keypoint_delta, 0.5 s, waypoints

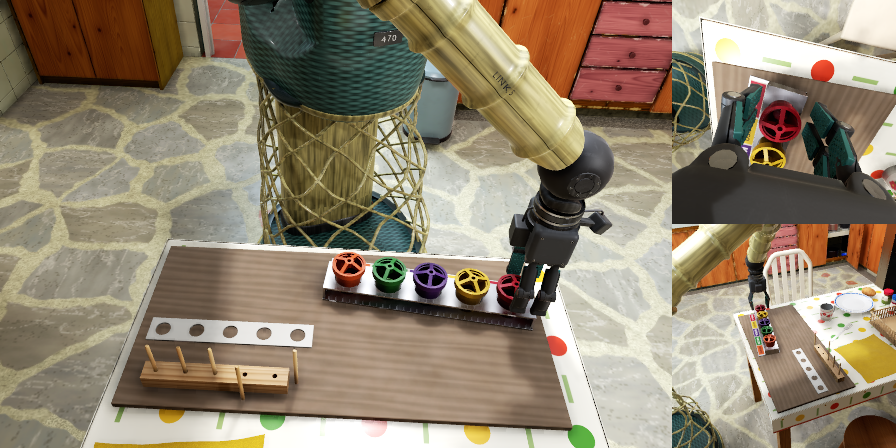R 304 624 535, 1 100 0, -16 0 -99, 65. Camera 1401, 1 68 73, 100 -2 0

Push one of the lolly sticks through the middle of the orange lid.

R487470496
